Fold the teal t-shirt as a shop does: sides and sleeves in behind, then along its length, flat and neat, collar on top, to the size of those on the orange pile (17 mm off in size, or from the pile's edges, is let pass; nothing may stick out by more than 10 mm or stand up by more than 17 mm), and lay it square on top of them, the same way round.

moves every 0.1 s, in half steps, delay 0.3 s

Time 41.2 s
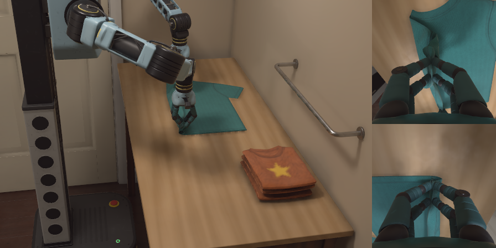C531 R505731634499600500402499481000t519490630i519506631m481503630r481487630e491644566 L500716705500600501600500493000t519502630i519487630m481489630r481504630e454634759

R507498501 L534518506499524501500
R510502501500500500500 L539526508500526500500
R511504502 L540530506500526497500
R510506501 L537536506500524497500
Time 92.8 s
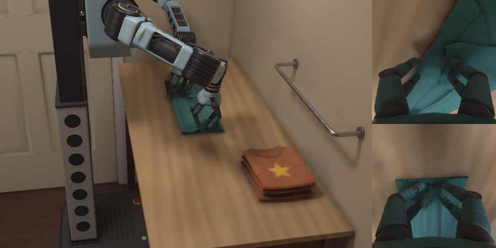C531 R524731636485599498403485482029t518477631i519523631m481523631r481477631e516646569 L500732697490599491572513568057t519537631i519464631m481463631r481536631e476646766

R490476499501502493500e500486492 L489476485504508496500
R490478496501504493500e500484492 L494476486504508496500
R490478496 L497476489504508496500
R490476496502504494500 L498474490504510496500
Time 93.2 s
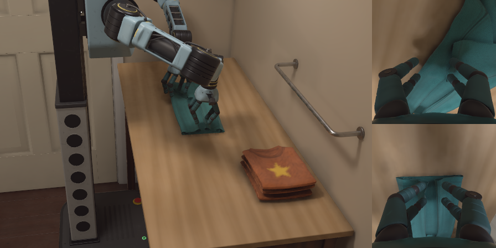C531 R523727636490599498402489482029t518477631i519523631m481523631r481477631e516644567 L497729694492599493574511566057t519537631i519464631m481463631r481536631e477646765

R491476498500506494500 L500474492504510496500
R493476496501508493500 L500474492504512496500
R493476496501508493500 L501474493504514496500
R494476495501508493500 L504472493504516496500
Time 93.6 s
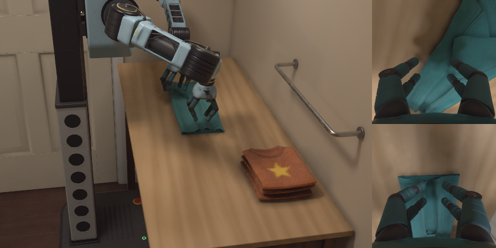C531 R522723636493600499401493485029t518477631i519523631m481523631r481477631e515642565 L497725692495600495578507562057t519537631i519464631m481463631r481536631e479644764

R494476495500510494500 L505472494504518496500
R494476495500510494500 L504472496504518496500
R496478496500510494500 L505472497502518494500
R496480496501508496500 L504474498502516494500
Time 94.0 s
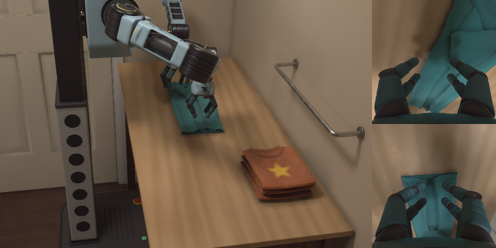C531 R521720635497600500401497490029t518477631i519523631m481523631r481477631e514641563 L498721691497600498583504555057t519537631i519464631m481463631r481536631e481642763

R497484497500508497500 L504480498502514494500
R497488497500506497500 L503484500
L503490500501506499500
hold
